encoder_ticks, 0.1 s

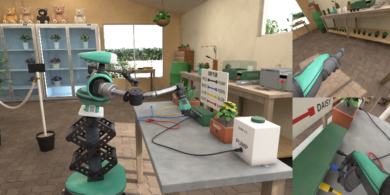R joints 87 43 -65 62 48 -93 114, 676 -398 882, 28 24 -93, -7 -96 -26, 0, tips 16 36 108, 19 51 109, 6 45 62, -10 44 55, -22 42 51. L joints 61 119 -50 131 70 -55 95, 435 455 970, 31 -21 -93, -56 -83 0, 0, tips 65 -96 80, 22 -56 84, 5 -57 88, -12 -53 84, -29 -50 73. Torso joints 183. Base. Camera 93 -1709 1324, 20 96 -21, 98 -21 -2
3035,2538,1314,2756,2595,986,3344,0,16,36,108,19,51,109,6,45,62,-10,44,55,-22,42,51,2745,3400,1483,3535,2843,1422,3126,0,65,-96,80,22,-56,84,5,-57,88,-12,-53,84,-29,-50,73,183,0,0,2048

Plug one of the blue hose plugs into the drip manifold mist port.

3048,2507,1311,2704,2587,1002,3327,1,21,61,89,25,29,89,6,45,62,-11,44,55,-22,42,51,2741,3392,1486,3530,2840,1418,3126,0,65,-96,80,22,-57,84,5,-57,88,-12,-53,84,-30,-49,72,183,0,0,2048
